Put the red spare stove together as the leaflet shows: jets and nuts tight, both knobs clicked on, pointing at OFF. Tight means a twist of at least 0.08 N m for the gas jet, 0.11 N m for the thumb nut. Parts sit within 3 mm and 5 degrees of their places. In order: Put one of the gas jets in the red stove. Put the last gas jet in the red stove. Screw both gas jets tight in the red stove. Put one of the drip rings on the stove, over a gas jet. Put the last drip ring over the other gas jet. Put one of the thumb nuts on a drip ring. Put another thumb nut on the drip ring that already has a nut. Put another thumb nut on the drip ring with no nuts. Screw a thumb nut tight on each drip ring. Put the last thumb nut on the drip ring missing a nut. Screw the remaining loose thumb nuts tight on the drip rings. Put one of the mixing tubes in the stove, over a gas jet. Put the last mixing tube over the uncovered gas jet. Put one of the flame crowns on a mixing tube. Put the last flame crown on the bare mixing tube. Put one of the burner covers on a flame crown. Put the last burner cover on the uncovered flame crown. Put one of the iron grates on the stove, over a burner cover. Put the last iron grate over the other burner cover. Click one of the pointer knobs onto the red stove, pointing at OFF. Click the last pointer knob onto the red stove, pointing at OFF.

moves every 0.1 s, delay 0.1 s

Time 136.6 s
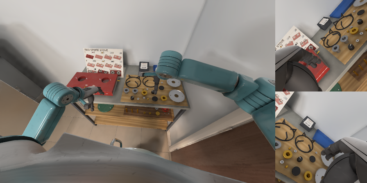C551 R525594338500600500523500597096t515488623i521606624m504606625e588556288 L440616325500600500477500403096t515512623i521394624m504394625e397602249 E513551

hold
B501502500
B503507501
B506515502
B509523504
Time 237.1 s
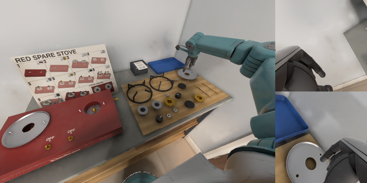C546 R590593399495600496578506562044t515506624i515587625m507543574e596536315 L338569283500600500565500424011t515471624i516435625m506457574e370533194 E477546

R500525502
R499524502
R499524501
R500523500
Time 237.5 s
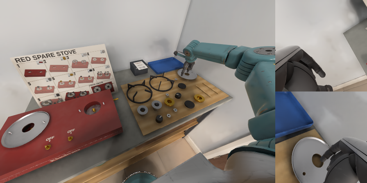C546 R590603399495600496578506562044t515506624i515587625m507543574e595539316 L338569283500600500565500424011t515471624i516435625m506457574e370533194 E477546

R500516500
R500509500
R500504500
hold
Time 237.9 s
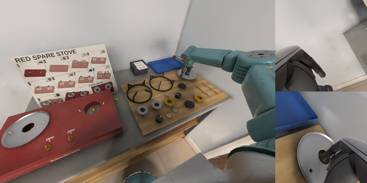C546 R590609399495600496578506562044t515506624i515587625m507543574e594542317 L338569283500600500565500424011t515471624i516435625m506457574e370533194 E477546

hold
Rt500505500i500494500
hold
Rt500505500
Rt500505500i500495500
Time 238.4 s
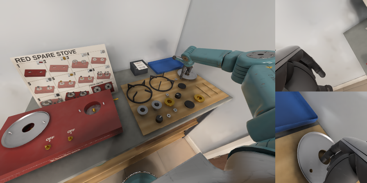C546 R590609399495600496578506562039t515510624i515584625m507543574e594542317 L338569283500600500565500424011t515471624i516435625m506457574e370533194 E477546

Ri500495500
Rt500504500i500495500
Rt500499500i500499500
Rt501507500i501491500m500500499
Rt502517498i502482498m500500497
Rt502524496i503476496
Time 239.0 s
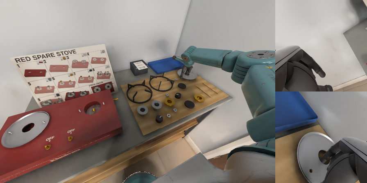C546 R590609399495600496578506562033t515514624i515580626m507543574e594542317 L338569283500600500565500424011t515471624i516435625m506457574e370533194 E477546

R499497500m500500497
R498492499500499500500t501524495i502475494m500500497
R494484497500496500500m500500497
R488479493500492500500m500500497
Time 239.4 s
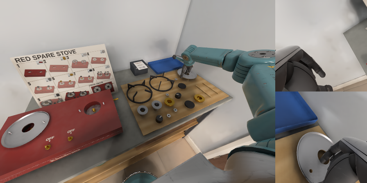C546 R589607399496600496578506563031t515515624i516579625m507543570e594542317 L338569283500600500565500424011t515471624i516435625m506457574e370533194 E477546

R479475489500486501500m500500497e514486491
R470474483500480500500
R461474479500474500500t502525495i503476495m500500497
R455475475500470500500
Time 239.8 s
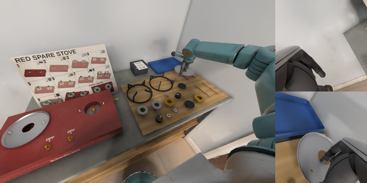C546 R579597393497600495561506579031t515515624i515579625m507543566e600537313 L338569283500600500565500424011t515471624i516435625m506457574e370533194 E477546

R452477474499469500500
R452480473499468500500m500501498
R451482473499468501500e505494495
R451483473500468501500e501493498
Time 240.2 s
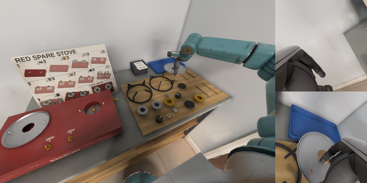C546 R559588382499600494520506598032t515515624i516579625m507544564e606535308 L338569283500600500565500424011t515471624i516435625m506457574e370533194 E477546

R451485473500468500500e498494501
R451486473499468500500e495496504
R451488474499468501500e491495507
R450488474500467501500e489492508
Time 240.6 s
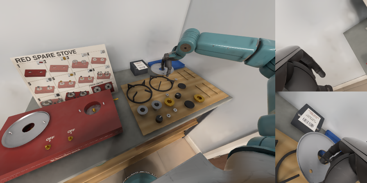C546 R539582371502600494475506597032t515515624i516579625m507545563e605533308 L338569283500600500565500424011t515471624i516435625m506457574e370533194 E477546

R450488473500467501500
R451489473499468501500
R451491473499468501500
R451492473500468500500
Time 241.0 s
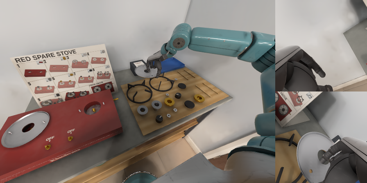C546 R519577360505600495434507574032t515515624i516579625m507545563e600530312 L338569283500600500565500424011t515471624i516435625m506457574e370533194 E477546

R451493473500468500500
R452493473500468501500e470494515
R452495473499469501500e466495515
R452496473500469501500e463499515
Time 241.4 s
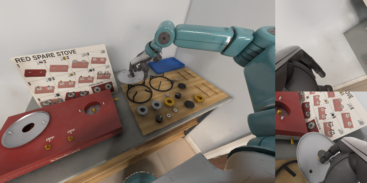C546 R498575348506600498407506536032t515515624i516579625m507545563e588528319 L338569283500600500565500424011t515471624i516435625m506457574e370533194 E477546

R451498473500468501500e457502515
R452499473500468500500
R452500473500468500500
R452503473500468501500
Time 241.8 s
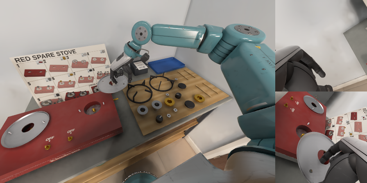C546 R478574337507600501401507491032t515515624i516579625m507545563e571528325 L338569283500600500565500424011t515471624i516435625m506457574e370533194 E477546

R455505474500470501500
R461507477500474501500e451508500
R468508482500479501500e460506497
R476509487500484501500
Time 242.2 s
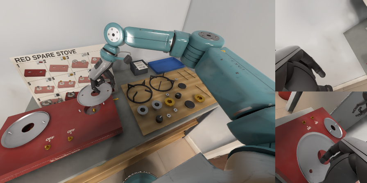C546 R460576327505600503413506452032t515515624i516579625m507545563e549532327 L338569283500600500565500424011t515471624i516435625m506457574e370533194 E477546

R483508490500489501500
R489507494500493500500
R494504497500496500500
R497502499
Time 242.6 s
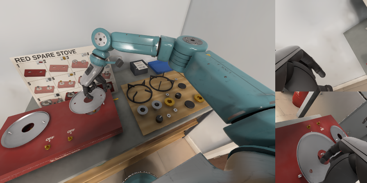C546 R453579323505600504421506439032t515515624i516579625m507545563e538535325 L338569283500600500565500424011t515471624i516435625m506457574e370533194 E477546

hold
hold
hold
R500507500500501501500
R500514500
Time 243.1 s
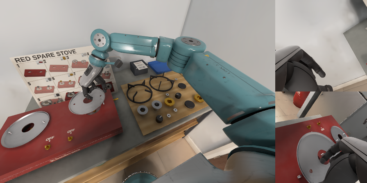C546 R453580323505600504421506439032t515515624i516579625m507545563e537535325 L338569283500600500565500424011t515471624i516435625m506457574e370533194 E477546

R500518500499502501500
R500517500
R500516499
R500514500500500501500
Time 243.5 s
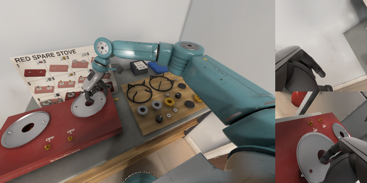C546 R453586323503600503420505440032t515515624i516579625m507545563e538539325 L338569283500600500565500424011t515471624i516435625m506457574e370533194 E477546

R500511500t503525495
R500508500
R500505500
R500503500e500498500
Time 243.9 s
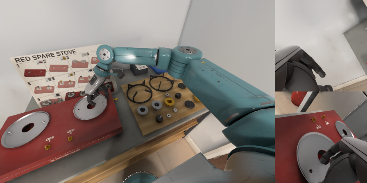C546 R453591323503600503420504440032t515515624i516579625m507545563e539542326 L338569283500600500565500424011t515471624i516435625m506457574e370533194 E477546

hold
hold
hold
R500501500
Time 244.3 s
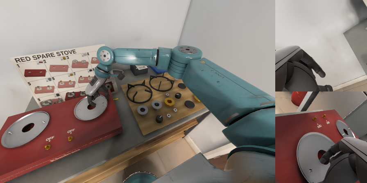C546 R453592323503600503420504440032t516515624i516579625m507545563e539542326 L338569283500600500565500424011t515471624i516435625m506457574e370533194 E477546

R500502500
R500502500
R500502500
hold
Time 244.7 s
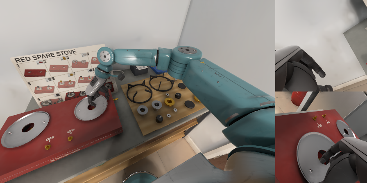C546 R453593323503600503420504440032t516515624i516579625m507545563e539542326 L338569283500600500565500424011t515471624i516435625m506457574e370533194 E477546

hold
hold
R500501500t501513498i500488498
Rt501500500i500499500
Rt500499500i500501500
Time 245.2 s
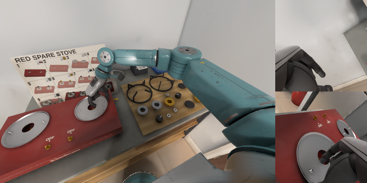C546 R453593323503600503420504440032t516515624i516579625m507545563e539542326 L338569283500600500565500424011t515471624i516435625m506457574e370533194 E477546

Rt500498500i500501500
Rt500498500i500501500
Rt500497500i500502500
R500497500t500492500i500507500m500499504
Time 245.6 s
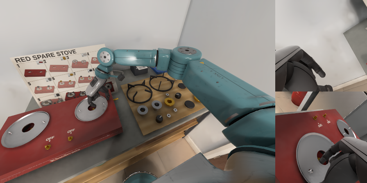C546 R453593323503600503420504440035t516513624i516581625m507545563e538543326 L338569283500600500565500424011t515471624i516435625m506457574e370533194 E477546

R500492500t500492500i500506500m500500506
R500485500t500495500i500503500m500500506
R500482500t499500500m500500506
R500487500m500499505
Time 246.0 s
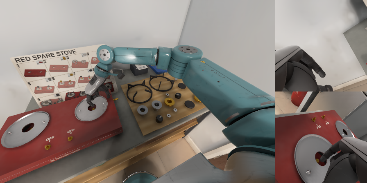C546 R453590323503600503420504440045t516505624i516587625m507544568e539541326 L338569283500600500565500424011t515471624i516435625m506457574e370533194 E477546

hold
Rm500500502
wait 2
Ri500501500m499500501
Rt500496501i502506501m499501512
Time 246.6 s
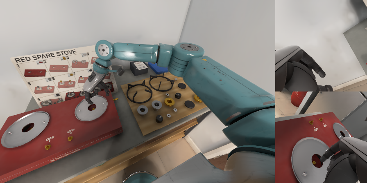C546 R453587323503600503420504440044t515507624i516587625m507543574e539540326 L338569283500600500565500424011t515471624i516435625m506457574e370533194 E477546

Rt500489501i505510501m498514535
Rt501484499i506516499m499537546
Rt501486498i506511499m501557537
Ri504507498m502542517
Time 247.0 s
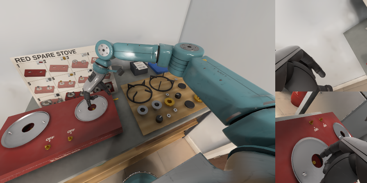C546 R453587323503600503420504440075t515494625i521602625m504566617e539540326 L338569283500600500565500424011t515471624i516435625m506457574e370533194 E477546

Rm502527502
Rm501512499
Rm500508499
hold
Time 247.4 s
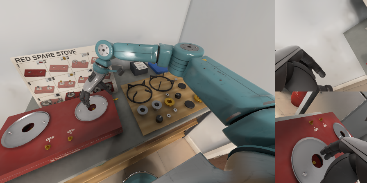C546 R453587323503600503420504440096t516488623i524605624m507604625e539540326 L338569283500600500565500424011t515471624i516435625m506457574e370533194 E477546

Lt500506502i500492502m499500507
Lt500520503i500479503m498492528
Lt500532501i503469501m499465546
Lt500533497i506473498m497443541
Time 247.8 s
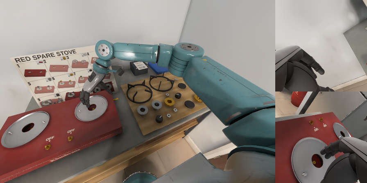C546 R453587323503600503420504440096t516488623i524606624m506606625e539540326 L338569283500600500565500424032t515483627i515419628m506454594e370533194 E477546

Lt500523496i506481496m500447521
Li506490497m503471503
Lm503487499
hold
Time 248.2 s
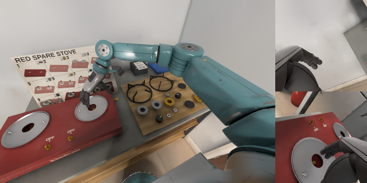C546 R453587323503600503420504440096t516488623i524606624m506606625e539540326 L338569283500600500565500424096t515511623i523398625m506398625e370533194 E477546

hold
R504498502500501500500t499507501i500494501m500497500
R510495505500503500500t499513501i500488501m500492500
R517493510500505500500t500516501i500485501m500487500
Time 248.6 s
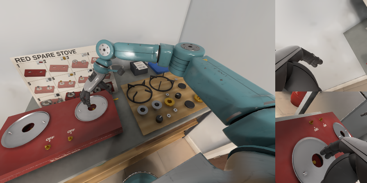C546 R454587324503600503419504441096t515492624i524602625m506605625e539540326 L338569283500600500565500424096t515512623i524398626m506394625e370533194 E477546

R523494513500507500500t500513500i500487500m500487500e525494504
R531495518499510500500t500513500i500488500m500488500e535493503
R538495521499512500500t500514500i500488500m500488500
R544495524500513500500t500515500i500488500m500488500
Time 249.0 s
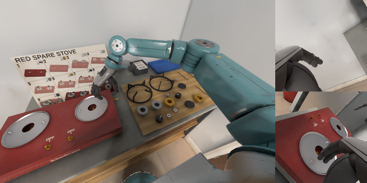C546 R465584330503600502413503451062t515509624i524584625m506589625e550538327 L338569283500600500565500424096t515512623i524398626m506393625e370533194 E477546

R547497526500514500500t500512500i500488500m500488500
R548498527499515500500t500509500i500488500m500488500e547499494
R548499527499515500500t500503500i500495500m500488500e545499491
R548499527500515500500t500502500i500496500m500495500e542500489
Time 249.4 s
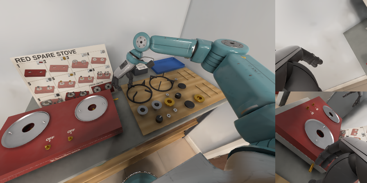C546 R484583341502600501404503471033t515524624i524569625m506573625e570537326 L338569283500600500565500424096t515512623i524398626m506393625e370533194 E477546

R548500526500514500500t500503500m500495500e539500487
R548501526500514500500t500505499i500496499m500499499e536501486
R547502527500514500500t500501500i500499500m500498500e533503485
R547503527500515500500t500504499i500497499m500498499e528503486
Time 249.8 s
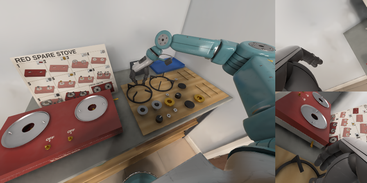C546 R505583352502600501400502491025t515527624i524566625m506568625e587537321 L338569283500600500565500424096t515512623i524398626m506393625e370533194 E477546

R548503527500515500500t501511497i499495499m500494499e526502485
R548504526500515500500t500499500i500501500m500500501e524502485
R548505527500515500500t500496501e521503486
R548506527500515500500m500503501e518503487
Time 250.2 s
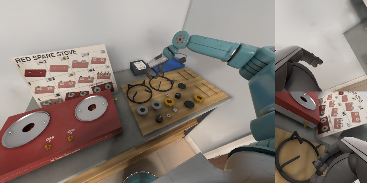C546 R525585363501600500401501513018t516531623i523564625m506565625e598539314 L338569283500600500565500424096t515512623i524398626m506393625e370533194 E477546

R548507527500514500500e515503488
R547508526500514500500e512503490
R547509526500515500500e511503490
R546511526501515500500
